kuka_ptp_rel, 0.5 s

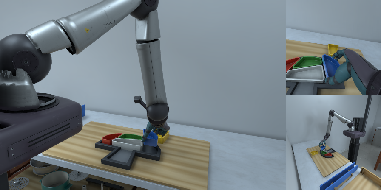R joints 33 62 -1 105 -63 -40 53, 522 -134 96, 12 42 -90, 98 -18 4, 70, tips 16 2 125, 24 90 125, 7 85 125, -10 43 56, -22 42 51. Torso joints 854. Base. Camera -260 -448 501, 88 40 -25, 42 -91 3

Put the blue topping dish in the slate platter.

PTP_REL {A1 0.02, A2 0.30, A3 -0.01, A4 -0.34, A5 -0.29, A6 -0.01, A7 0.17}
GRIP(55.3)
